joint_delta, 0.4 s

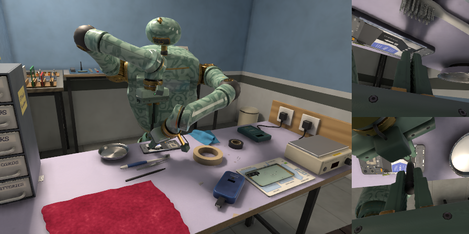R joints 142 15 -116 95 -85 88 -166, 534 -48 133, 1 -1 -100, 49 -87 1, 11. L joints 108 8 -101 62 -71 94 57, 539 -45 32, -51 -45 -73, 66 -75 1, 3. Torso joints 139. Base. Camera 1282 -34 419, -94 9 -34, 8 100 5

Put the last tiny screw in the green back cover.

R500500500500500500500489 L543527491483491559452502 B500500500
